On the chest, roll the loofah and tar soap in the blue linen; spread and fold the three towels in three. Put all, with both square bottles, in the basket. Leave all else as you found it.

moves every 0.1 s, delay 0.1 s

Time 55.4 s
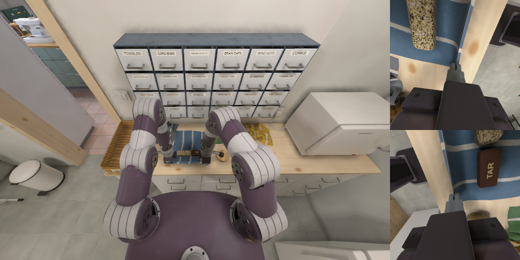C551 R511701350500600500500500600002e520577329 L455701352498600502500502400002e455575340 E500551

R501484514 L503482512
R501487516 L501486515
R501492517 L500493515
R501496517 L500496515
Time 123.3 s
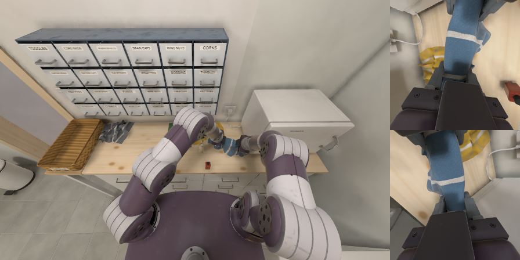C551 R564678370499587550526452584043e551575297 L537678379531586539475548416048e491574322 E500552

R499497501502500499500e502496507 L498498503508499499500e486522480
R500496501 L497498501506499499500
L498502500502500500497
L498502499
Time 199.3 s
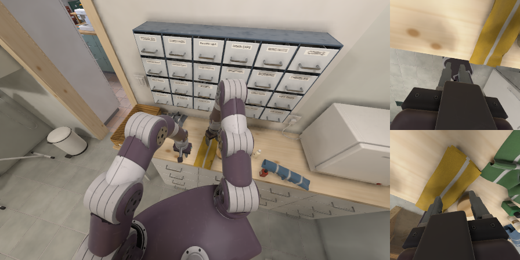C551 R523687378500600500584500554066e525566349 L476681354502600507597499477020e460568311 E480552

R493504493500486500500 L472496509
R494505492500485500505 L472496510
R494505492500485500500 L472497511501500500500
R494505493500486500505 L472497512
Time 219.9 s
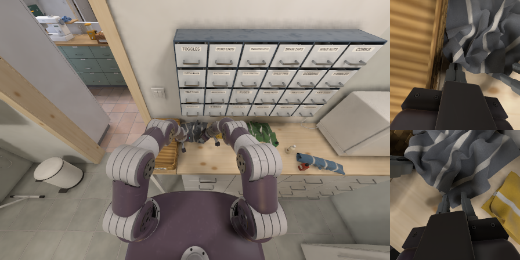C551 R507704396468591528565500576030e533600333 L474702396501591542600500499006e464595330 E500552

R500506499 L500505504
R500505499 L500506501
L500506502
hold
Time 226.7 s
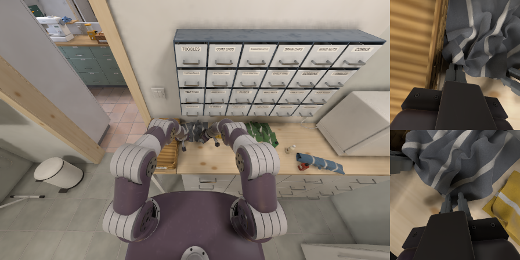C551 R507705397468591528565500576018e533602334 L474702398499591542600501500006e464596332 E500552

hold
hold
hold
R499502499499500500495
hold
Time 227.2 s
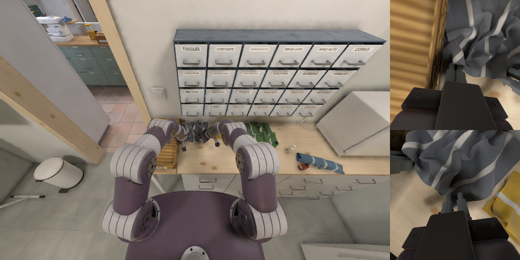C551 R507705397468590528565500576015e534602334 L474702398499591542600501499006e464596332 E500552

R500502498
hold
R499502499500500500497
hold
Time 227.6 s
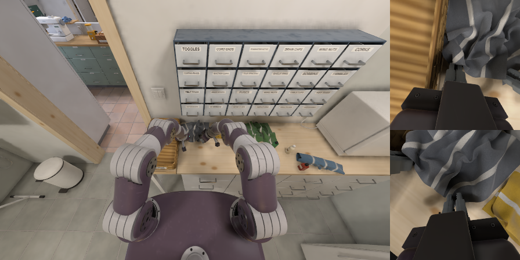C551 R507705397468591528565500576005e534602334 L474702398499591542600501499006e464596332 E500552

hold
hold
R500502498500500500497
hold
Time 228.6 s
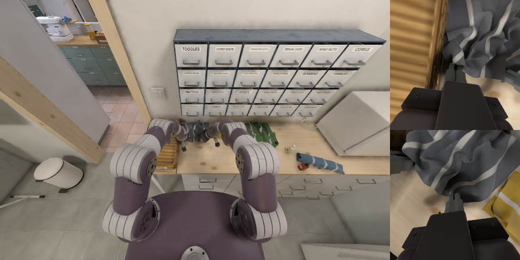C551 R507705397468591528565500576002e534602334 L474702398499591542600501499006e464596332 E500552

hold
hold
R501498497500500499500
R502493495499501498500
R503485492498501497500
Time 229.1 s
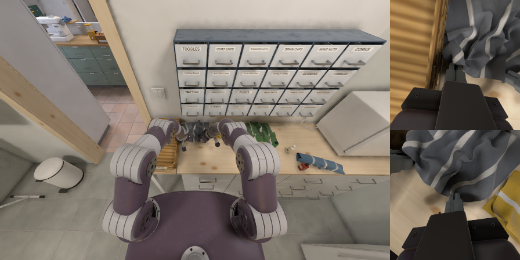C551 R508704396469591527565500576002e534602334 L474702398499591542600501500006e464595332 E500552

R506479488497501497500
R508479486496502496500
R509481485495503496500
R510484484495503496500
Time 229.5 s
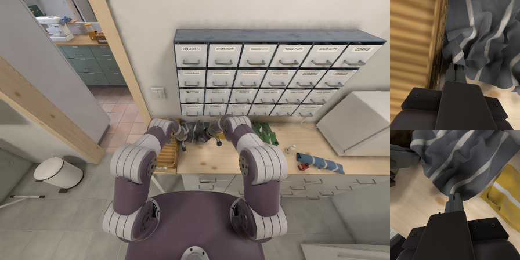C551 R511695391474594524568500573002e533589332 L474702398500591542600501499006e464595332 E500552

R511485482496503496500
R513487480496504495500
R515488479495505495500
R516489478494505496500
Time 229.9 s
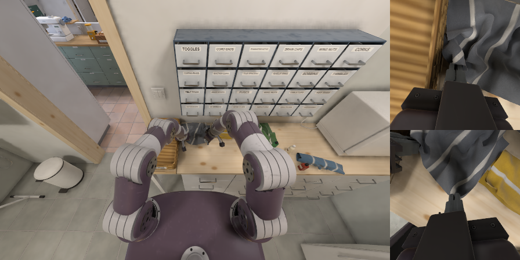C551 R517690383482596520572499569002e534580328 L474702398500591542600501499006e464595333 E500552

R516491478495505496500
R516493478495505496500
R516496478495505496500
R516499479495505496500
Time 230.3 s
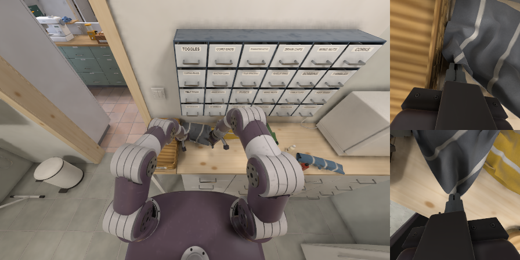C551 R524687373488598514577500564002e536573325 L474702398500591542600501499006e464595333 E500552

R517501479495506496500
R518503479496506496500
R517505480496506497500
R512504485497504498500
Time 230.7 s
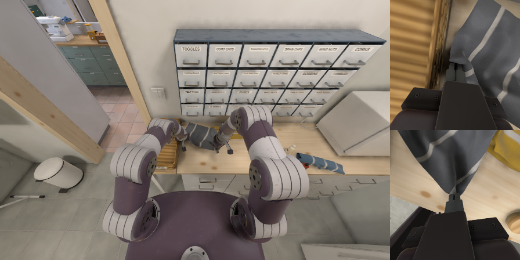C551 R532688365494599509582500557002e539571323 L474702398500591542600501499006e464595333 E500552

R508503490498503498500
R504502495
hold
hold
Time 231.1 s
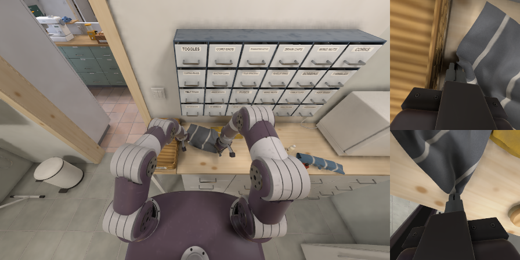C551 R534689362496600508584500555002e539571323 L474702398500591542600501499006e464595332 E500552

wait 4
R500499500
hold
hold
R499500500
hold
R501499498
R503499495499500500500
R506499492
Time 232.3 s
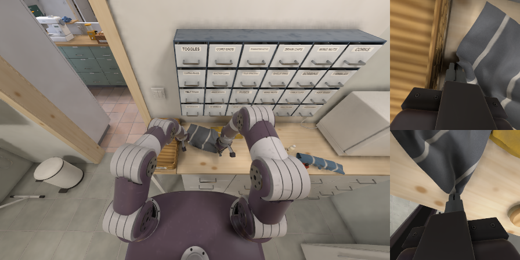C551 R535689362496600507584500555002e540571323 L474702398500591542600501499006e464595332 E500552

R509500490498500499500
R510500489
R509499489499500499500
R506499491499500499500
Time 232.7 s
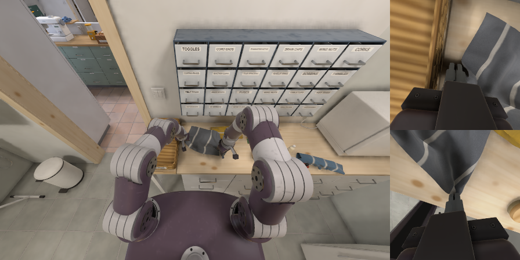C551 R538689358496600505584500555002e541570322 L474702398500591542600501499006e464595332 E500552

R504500494
hold
hold
hold
hold
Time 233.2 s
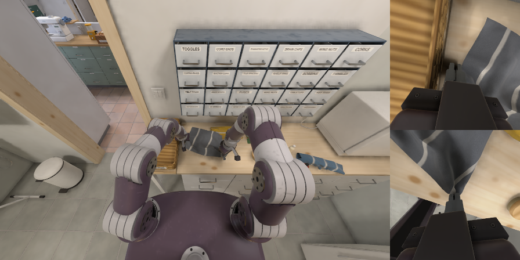C551 R540689356497600505584500555002e542570321 L474702398499591542600501499006e464595332 E500552

L500498500500501499500
L501493499499501499500
R500499499 L501486496498500499500
L501483493496500500512
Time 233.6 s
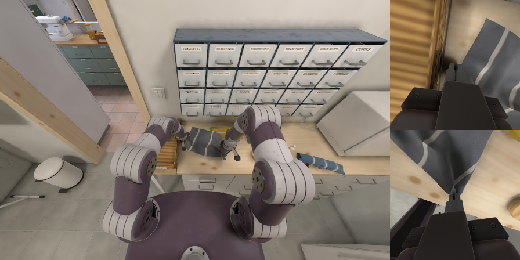C551 R540689356497600504584500555002e543570320 L474700397500591541600500499006e464594332 E500552

L502488491495502500500
L504496490494504500500
L505500488492507501500
L505500486491511502500
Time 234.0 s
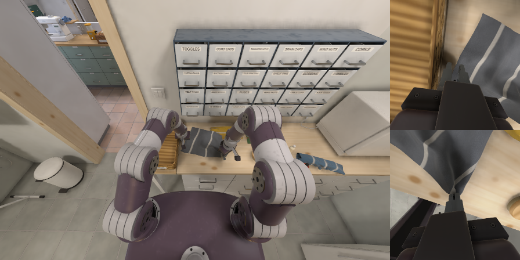C551 R540689356497600505584500555002e543570321 L475697394501594533600500494018e465586336 E500552

L506500485491514502500
L507500484491515501500
L507501485492514501500
L506500488494511501500
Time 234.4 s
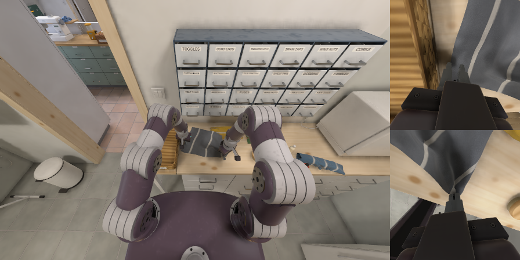C551 R540689356497600505584500555002e543570321 L478697387505598518596501472018e466583339 E500552

L504501492496507501500
L502503494497504500500
L500510496
L499517497
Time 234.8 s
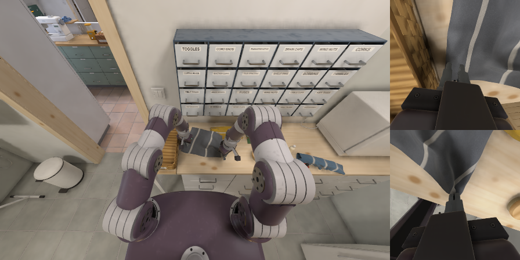C551 R540689356497600505584500555002e542570321 L480700384505599513594500465018e467585339 E500552

L500516498
L500511498
L500504499
hold
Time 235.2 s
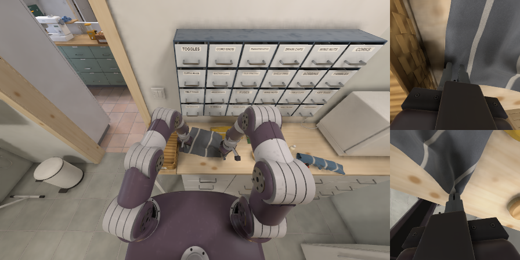C551 R540689356497600505584500555002e543570321 L480705384505599513594500465018e467589341 E500552

hold
hold
L499501499
L500502499
L500503499
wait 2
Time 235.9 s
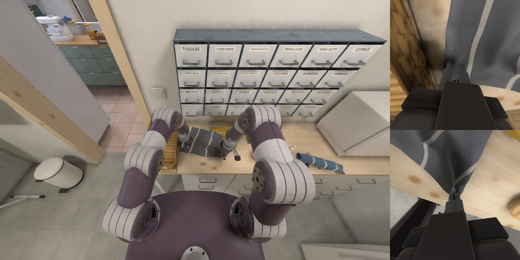C551 R540689356497600505584500555002e543570321 L480705384505599513594500465018e468590341 E500552

L499502499
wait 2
L500501499
R500499498 L499501497
R501500497500498500500 L499501494500499500500
R502501494499496499500 L498501488499498500500
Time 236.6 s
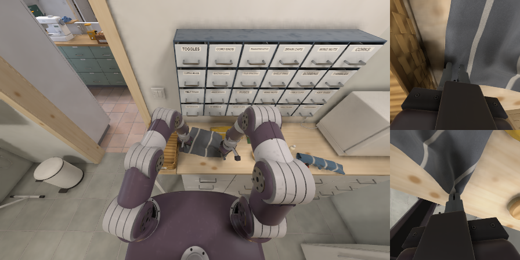C551 R540689355497600504583500555002e543570321 L480705384505599513594500465018e468589340 E500552

R503502491499493499500 L497501480499496501500
R504503489500491500500 L497501476499495501500
R505504489500491500500 L497501474498495500500
R505506490499492499500 L497501475497494500500
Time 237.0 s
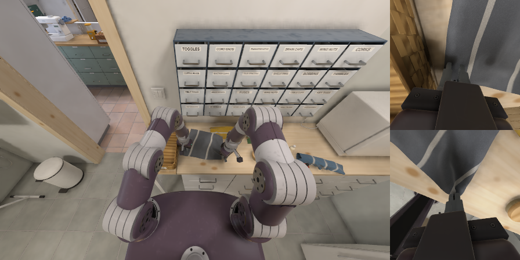C551 R542691352497600503578500563002e544570320 L479705377503599512595501470018e468587339 E500552

R505508490499492499500 L496501475497494501500
R505508490499491499500 L496501475497494501500
R505509490500491499500 L497501475497494500500
R505511490500492499500 L497501474497494500500
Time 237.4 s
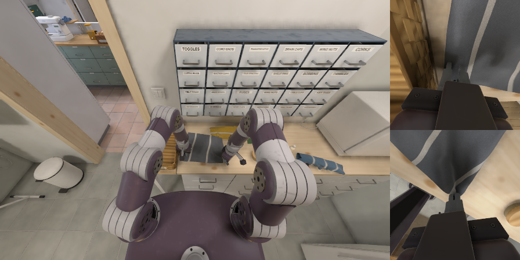C551 R544694348498600502569500573002e545572321 L478705367502600509598500478018e469584337 E500552

R504511491500492499500 L497501474497494501500
R504511491499492499500 L497501475497494501500
R504511492499492499500 L497501475497494500500
R503510493500492499500 L497501474497493500500
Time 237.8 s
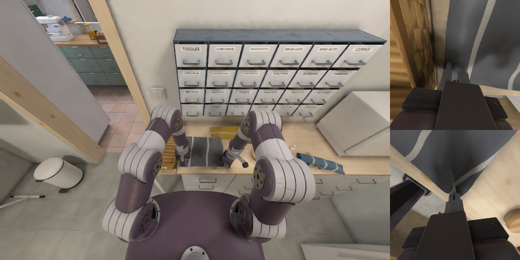C551 R547700344499600500558500581002e546576322 L476705356500600505599500488018e470581335 E500552

R503510493500493499500 L497501474497493500500
R503509494500494499500 L498501478497495500500
R502507495500496499500 L498501483498496500500
R501503497500498500500 L498501490499497500500
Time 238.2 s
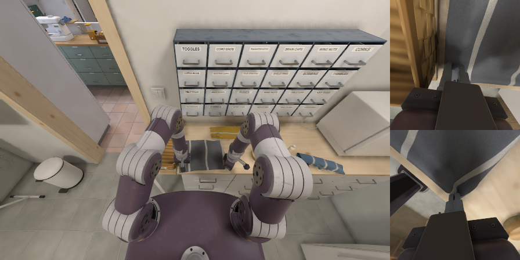C551 R548704342500600500550500587002e547579323 L476705347500600501600500496018e471580333 E500552

R500501498
hold
hold
R499501499 L499501500
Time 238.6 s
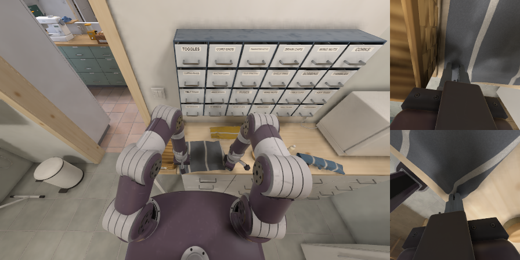C551 R548705341500600500548500588002e547580324 L476705345500600501600500499018e471580333 E500552

R499502499 L499501501
R500504499 L499501505
R500505499 L499501508
R499505500 L499501507
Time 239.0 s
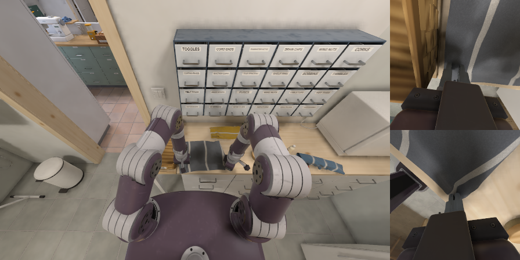C551 R548706342500600500548500588002e548581324 L475705347500600500600500499018e471581334 E500552

R499505500 L499501504
hold
R500504499
hold
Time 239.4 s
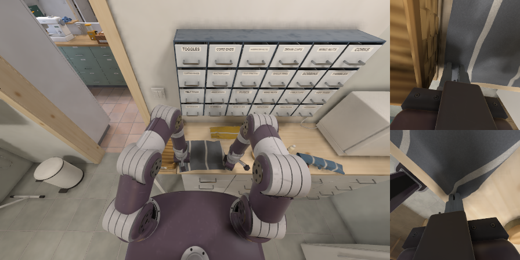C551 R548706342500600500548500588002e548581325 L475705349500600500600500499018e471581335 E500552

hold
R500504499500500499510
R500504499500500499508
hold
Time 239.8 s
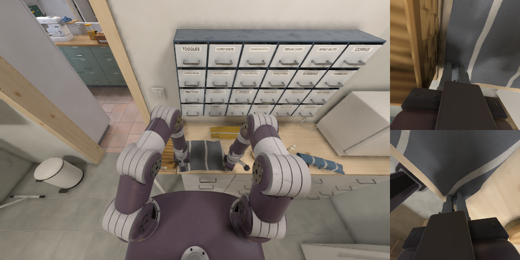C551 R548706342500600500548500588010e547581325 L475705349500600500600500499018e471581335 E500552

R500503500500500500497
hold
R500503500500500500505
hold
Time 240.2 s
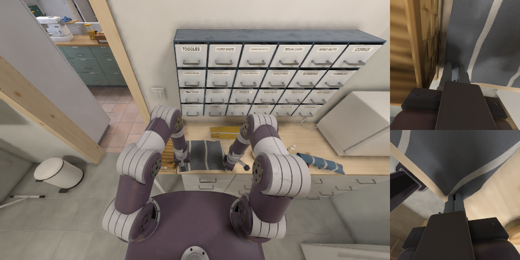C551 R548706342500600500548500588005e548581325 L475705349500600500600500499018e471581335 E500552

hold
R500503499500500500507
hold
hold
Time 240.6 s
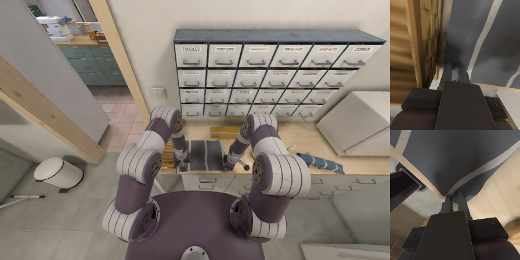C551 R548706342500600500548500588017e548581325 L475705349500600500600500499018e471581335 E500552

hold
R500503499500501500508
hold
hold
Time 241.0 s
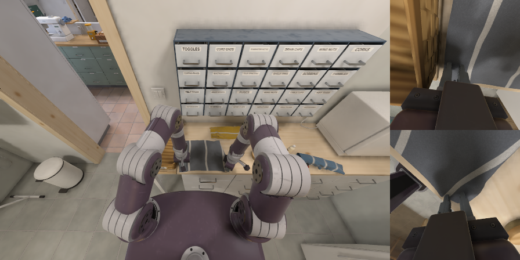C551 R548706342500600500548500588024e548581325 L475705349500600500600500499018e471581335 E500552

hold
R499503499500500499508
hold
R500502499500500500500
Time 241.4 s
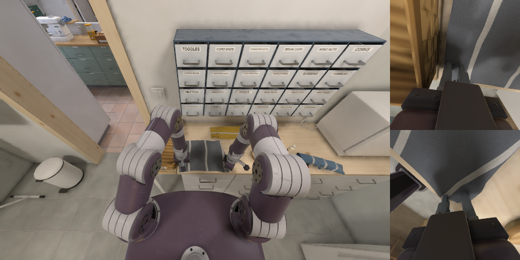C551 R548706342500600500548500588032e547581325 L475705348500600500600500499018e471581335 E500552

hold
hold
hold
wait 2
R498498501500502500500
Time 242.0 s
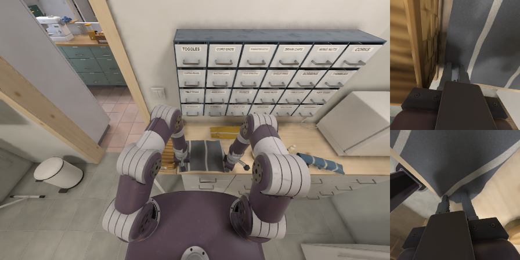C551 R548706342500600500548500588032e548581325 L475705348500600500600500499018e471581334 E500552

R497493504501505501500
R495488509502509501500
R492486513501512501500
R490489516501514502500
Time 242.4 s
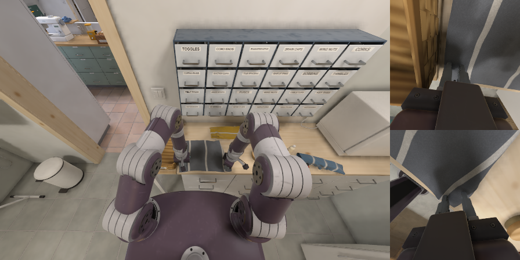C551 R546702345499600501559500581032e546578324 L475705348500600500600500499018e470581334 E500552

R489494518502514502500
R487496519502514502500
R487496519502514502500
R486497519502514502500
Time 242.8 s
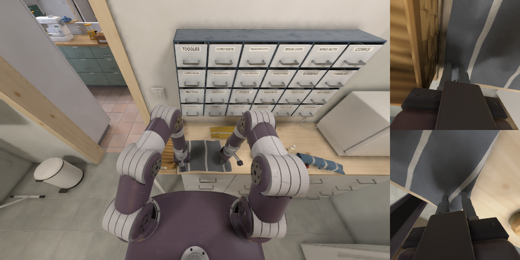C551 R541700354496600504575500566032e543578325 L475705348500600500600500499018e471581334 E500552

R486497521503514502500
R486498520503513502500
R486498520503514501500
R487499519503514501500
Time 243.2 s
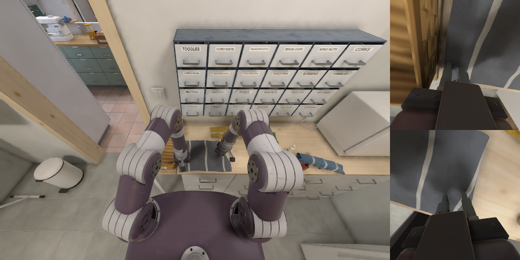C551 R536700362495600508586500551032e541579327 L475705348500600500600500499018e471581334 E500552

R487499519503514502500
R486499519503515502500
R487500518504516501500
R487501518504517500500
